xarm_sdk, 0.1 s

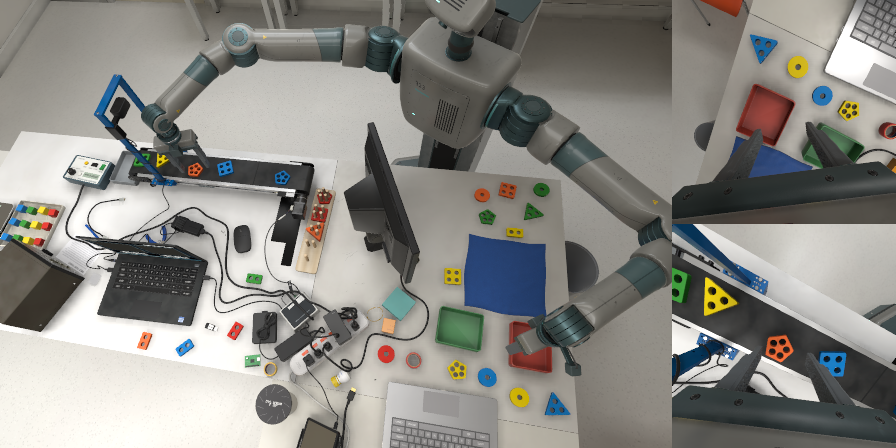R 673 -620 115, 0 1 -100, -75 66 1, 80. L 508 569 120, 0 0 -100, 88 -48 0, 80. Base. Camera 879 342 1265, -27 -32 -91, -63 77 -9
right.set_servo_cartesian([673.1, -620.1, 115.2, 179.4, 0.4, -131.3])
right.set_gripper_position(531)
left.set_servo_cartesian([507.8, 569.3, 119.6, 179.8, -0.1, 61.3])
left.set_gripper_position(529)
base.move(0.0, 0.0, 0.0)

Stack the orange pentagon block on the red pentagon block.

right.set_servo_cartesian([676.5, -630.3, 113.0, 179.9, 0.1, -131.1])
left.set_servo_cartesian([507.7, 569.5, 119.6, 179.8, -0.1, 61.3])
base.move(-0.1, 0.0, 0.0)
